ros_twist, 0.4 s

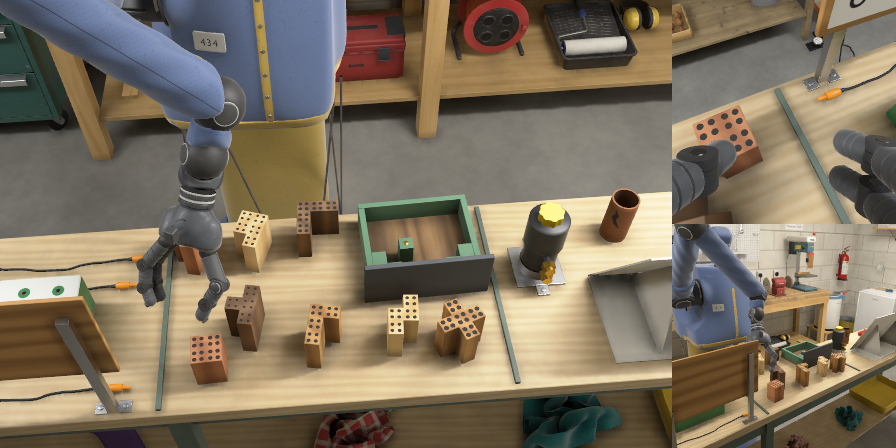R 674 -80 138, 56 -24 -79, -41 -91 -1, 73, tips 0 -48 177, 15 47 178, -15 47 178. Base. Camera 1404 218 1258, -62 -2 -78, 1 100 -3

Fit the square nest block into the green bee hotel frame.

twist: {linear: {x: 0.040, y: 0.029, z: 0.000}, angular: {x: 0.06, y: 0.09, z: -1.02}}
gripper: {position: 0.073}
thumb: {thumb_x: 0.000, thumb_y: 0.000, thumb_z: 0.000}
index: {index_x: 0.000, index_y: 0.000, index_z: 0.000}
middle: {middle_x: 0.000, middle_y: 0.000, middle_z: 0.000}
cmd_vel: {linear: {x: 0.000, y: 0.000}, angular: {z: 0.000}}
